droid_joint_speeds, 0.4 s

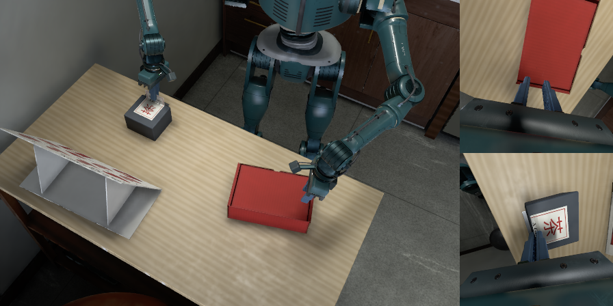R joints 71 96 -98 122 69 -60 -43, 313 -438 103, 15 -5 -99, 95 -27 15, 3. L joints 71 22 -70 60 79 -84 -54, 593 124 149, 2 -22 -97, -100 -3 -2, 26. Torso joints 459. Base. Camera 1303 65 1314, -56 -13 -82, -25 97 1

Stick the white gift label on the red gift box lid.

[-0.01, 0.03, -0.01, 0.04, -0.02, 0.01, 0.02, 1.00, 0.00, 0.00, 0.00, 0.01, 0.00, 0.00, 0.00, 0.76, 0.000, 0.000, 0.000, 0.000]
